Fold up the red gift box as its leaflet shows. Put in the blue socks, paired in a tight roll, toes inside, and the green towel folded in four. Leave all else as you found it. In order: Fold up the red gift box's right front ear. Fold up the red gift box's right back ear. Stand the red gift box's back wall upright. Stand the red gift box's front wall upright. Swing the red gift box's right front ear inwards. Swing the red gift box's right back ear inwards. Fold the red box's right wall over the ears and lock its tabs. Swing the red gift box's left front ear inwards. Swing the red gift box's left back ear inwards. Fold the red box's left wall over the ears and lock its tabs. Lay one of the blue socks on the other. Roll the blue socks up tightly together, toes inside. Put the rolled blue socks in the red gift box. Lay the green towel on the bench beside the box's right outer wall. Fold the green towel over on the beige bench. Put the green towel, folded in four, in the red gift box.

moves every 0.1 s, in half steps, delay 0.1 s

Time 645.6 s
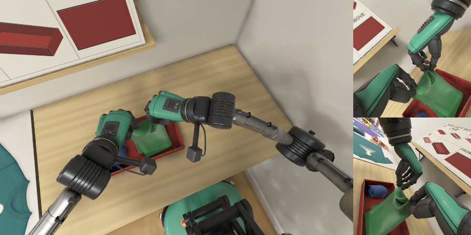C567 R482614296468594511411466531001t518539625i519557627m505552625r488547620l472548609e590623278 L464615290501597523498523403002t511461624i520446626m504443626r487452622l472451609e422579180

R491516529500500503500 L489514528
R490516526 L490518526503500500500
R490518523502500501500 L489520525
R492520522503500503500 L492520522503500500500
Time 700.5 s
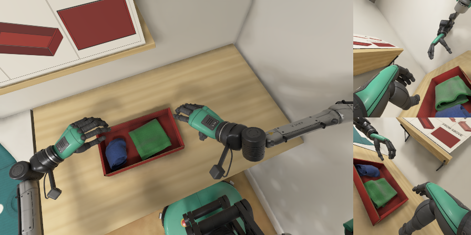C567 R508630294474594522427466559096t515487623i521606624m504607625r487607622l472603603e622585291 L435634290558564550451576458037t515479624i521427625m504427625r487427622l473425610e433614187

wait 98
L500498500t500501500i500499500m500499500r500499500l500499500
R499494502500502500500 L498492496499498502500t500506500i500494500m500494500r500493500l500494500
R496490502500504500500 L495486493t500512500i500488500m500488500r500488500l500490500
R490482502498506499500 L492478488497494503500t500516500i500484500m500484500r500485500l500486499
R486478504497508497500 L490472484497492503500t500518500i500483500m500483500r500483500l500485497e495494469
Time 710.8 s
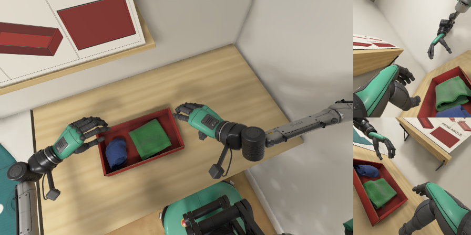C567 R508629295474594522428466560096t515487623i521606624m504607625r487607622l472603603e621585291 L435632289557565550451576457048t515484624i521421626m504421625r487421622l473419610e432613185

R483476504497510497500 L489468479496490505500t500518500i500483500m500483500r500483500l500486495e496496465
R485476502497510497500 L489470479496490505500t500517499i500487499m500484500r500484500l500487494
R486476504498508499500e474484509 L489470479496490505500i500492499r500489499
R486476504498508499500e474482509 L492470479496490502500i500495499
